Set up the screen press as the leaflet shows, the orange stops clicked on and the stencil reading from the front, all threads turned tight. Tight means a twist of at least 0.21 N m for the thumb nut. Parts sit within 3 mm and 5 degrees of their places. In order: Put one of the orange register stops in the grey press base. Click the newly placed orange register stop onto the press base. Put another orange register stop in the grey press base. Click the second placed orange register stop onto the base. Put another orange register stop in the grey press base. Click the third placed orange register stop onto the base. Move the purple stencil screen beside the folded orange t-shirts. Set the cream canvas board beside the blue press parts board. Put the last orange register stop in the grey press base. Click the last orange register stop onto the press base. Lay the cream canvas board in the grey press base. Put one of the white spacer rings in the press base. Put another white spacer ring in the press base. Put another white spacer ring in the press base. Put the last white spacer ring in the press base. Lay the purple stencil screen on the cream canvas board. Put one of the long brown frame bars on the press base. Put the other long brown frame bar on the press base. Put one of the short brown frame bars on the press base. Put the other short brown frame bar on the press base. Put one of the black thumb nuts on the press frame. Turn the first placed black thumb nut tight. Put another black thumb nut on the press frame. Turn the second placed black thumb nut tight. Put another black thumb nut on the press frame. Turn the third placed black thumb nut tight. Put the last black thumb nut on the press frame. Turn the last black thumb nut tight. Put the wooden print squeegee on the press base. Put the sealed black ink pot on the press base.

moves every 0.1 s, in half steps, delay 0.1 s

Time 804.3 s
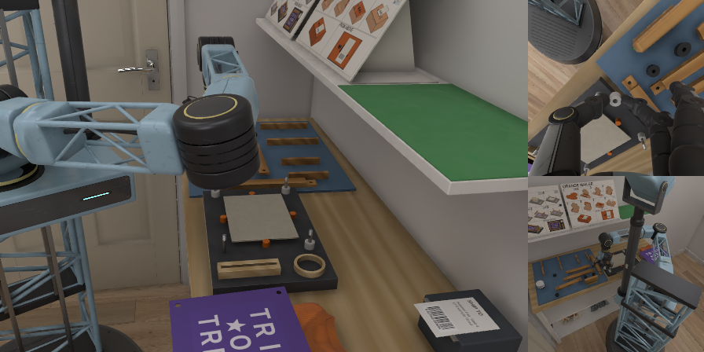C527 R474630521501600500551499586017t500477676i530597676m500518678r470595676e484569409

R516488367497446499500e426526376
R516488367497446499500e420530385
R516488367498446501500e412534392
R517490369498446501500e407532399
R517490371497446499500e405530407
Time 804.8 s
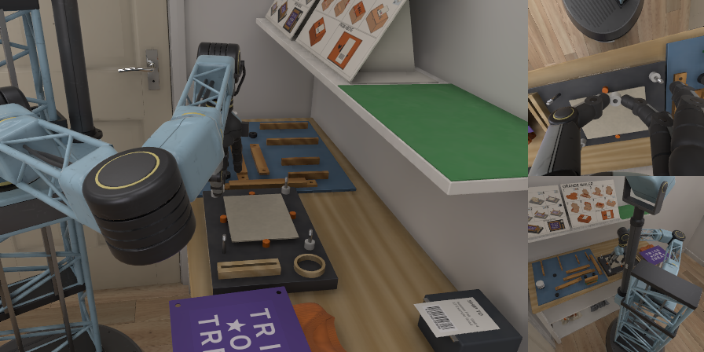C527 R478627485501600500504500600017t500477676i530597676m500518678r470595676e463578375

R517488376497448499500e408532420
R515490380498452501500e410530430
R514502399498460501500e413496440
R511512421497468499500e419454450
R507520454497482499500e448452471
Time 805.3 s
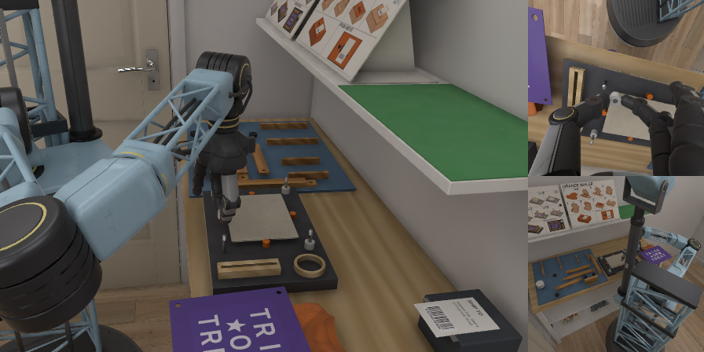C527 R482626455500600500461500592017t500477676i530597676m500518678r470595676e438584354

R504522479497492499500e473466486
R501520495
R500512500
hold
hold
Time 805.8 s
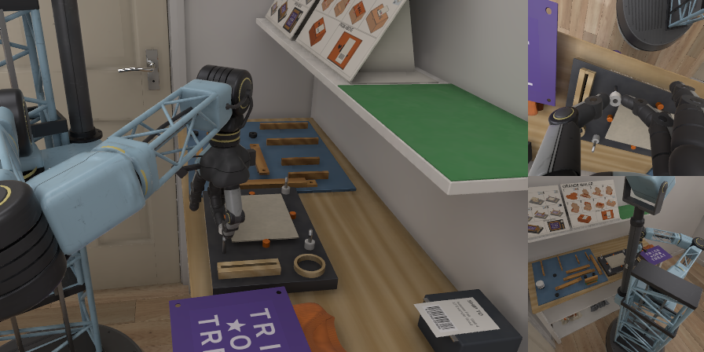C527 R483631451501600498455502589017t500478676i530597676m500518678r470595676e430577350

hold
R500502500
R500506500
R500508500t500508497i500499500m500490497
R500506500
R500506500
R500508500t500507498i500498500
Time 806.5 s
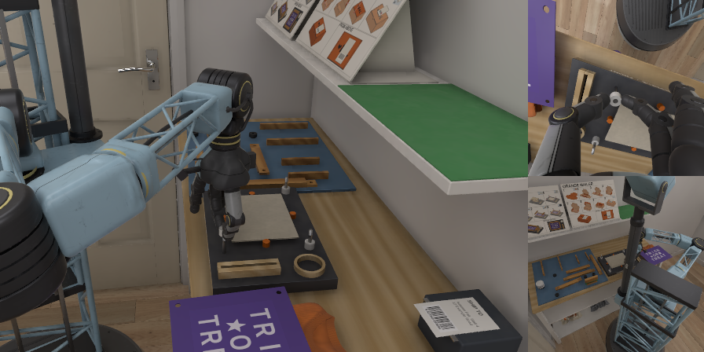C527 R483632451501600498456502590017t500478675i530596676m500518678r470595676e430578350

R500510500
R500512500
R497512499
R497510499
R500508500
